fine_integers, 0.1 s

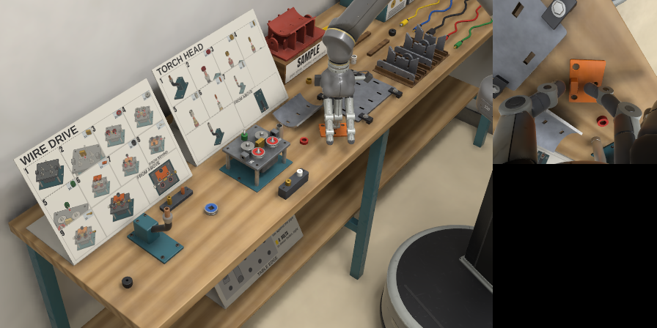R 400 -373 893, 1 4 -100, 43 90 4, 28, tips 0 -27 176, 30 124 157, 0 24 178, -30 124 157. Base. Camera 1423 953 2221, -35 -65 -68, -88 48 0
40035,-37329,89298,6873,30624,641,2783,0,-2682,17615,3034,12441,15690,0,2430,17801,-3034,12444,15689,0,0,0

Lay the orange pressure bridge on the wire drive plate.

40023,-37329,89177,6880,30595,622,2800,0,-2744,17614,3034,12445,15685,0,2439,17796,-3034,12413,15738,-2,-1,-2
